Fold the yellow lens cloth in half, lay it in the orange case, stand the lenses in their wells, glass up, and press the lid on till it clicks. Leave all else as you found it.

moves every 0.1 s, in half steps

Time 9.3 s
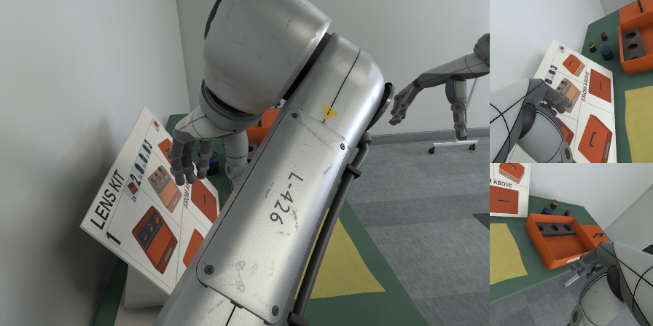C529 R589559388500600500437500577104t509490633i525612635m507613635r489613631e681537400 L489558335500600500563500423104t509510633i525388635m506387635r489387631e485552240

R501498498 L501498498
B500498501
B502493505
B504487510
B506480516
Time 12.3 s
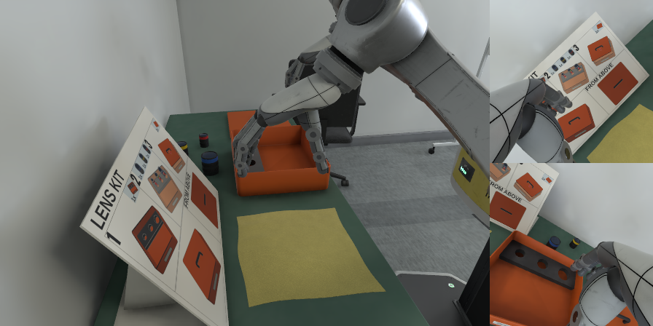C529 R545559462500600500400500509104t509490633i525612635m507613635r489613631e603537534 L513558353500600500600500491104t509510633i525388635m506387635r489387631e578552282

R504498498 L504498498 B506481515
B503488509
B501494504
hold
hold
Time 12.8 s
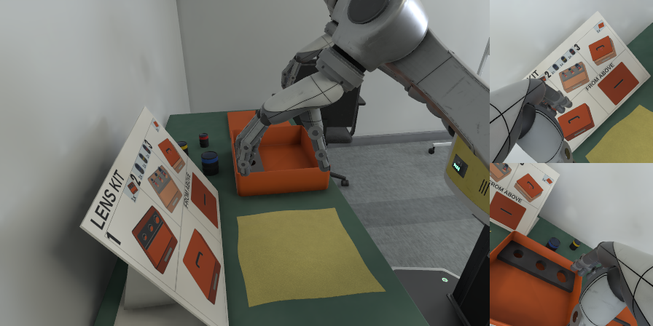C529 R544559463500600500400500507104t509490633i525612635m507613635r489613631e598537538 L514558353500600500600500493104t509510633i525388635m506387635r489387631e580551285

hold
hold
hold
hold
hold
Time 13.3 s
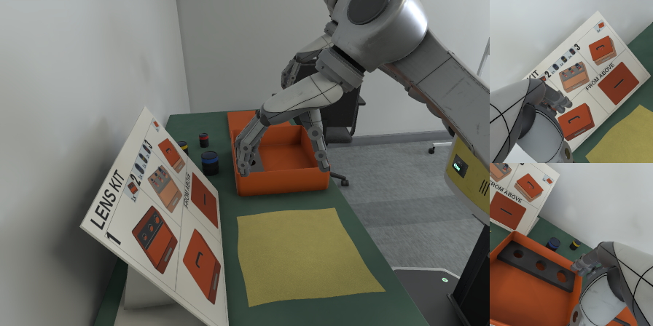C529 R544559463500600500400500507104t509490633i525612635m507613635r489613631e598537538 L514558353500600500600500493104t509510633i525388635m506387635r489387631e580552285

R498508483500498500500m500499500 L507514498t500499500i500501500m500501500r500501500
R492520465t500501500i500499500m500498500r500498500 L511532496500498500500i500502500m500502500r500502500
R486532443500496500500t500504501i500498501m500499500 L516556492500496500500t500496501i500502501r500503500
R483540428499494502500t500510502i500494501m500497500r500497500 L520572491500496500500t500490502i500506501m500504500r500505500
R481548415500492503500t500502500i500499500m500499500 L524582489502496501500t501496500i500504500m500503500r500502500
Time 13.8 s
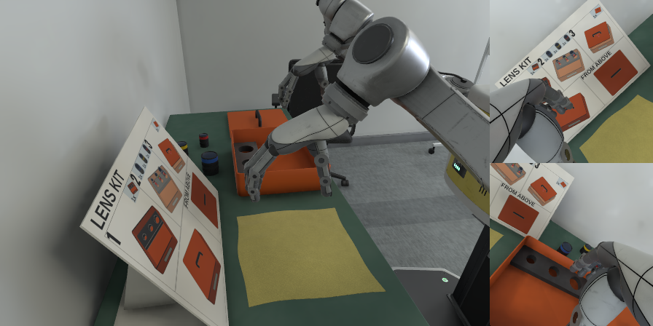C529 R540567450500600500400500503097t510496635i525608636m507610635r489610631e590539531 L517571352500600500600500496096t510503635i525393636m506391635r489391631e583556281

R479552411502492501500t500505501i500497501m500498500r500497500 L526586487502496501500t500497500i500502500m500501500r500504500
R480550410499492502500t500497499i500500499r500499500 L527588488500496500500t500486501i500507501m500505500r500503500
R479552411499492502500t500502500i500498500r500497500 L526588490500494500500t500500499i500502500m500503500
R477552413499492502500t500510501i500494501m500497500 L526586490t500499499i500503499m500505500r500504500
R479552411499492502500t500501500i500499500r500497500 L523586490500496500500t499499500i500501500r500504500
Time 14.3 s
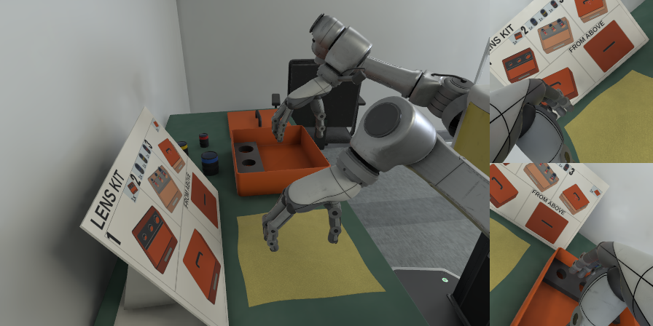C529 R533581426500600501400500496089t510501635i525604636m506608635r489607631e574544514 L523595348499600500600501500087t510499634i525398635m506396635r489396631e592566273

R479550411499492502500t499500500m500499500 L521578493500496500500t500483500i500509501m500507500
R479552411499492502500t499505500i500497500m500498500r500497500 L517568495t500500499i500501500m500502500r500502500
R477552413498492503500t500499499i500500499m500497500 L510556497t499497500i500502500m500502500e511522493
R477550413498492503500t499500500i500499500m500498500r500497500 L506544499t498510499i500496499m500499500
R477550413498494503500t500512500i500493500m500494500 L504530501
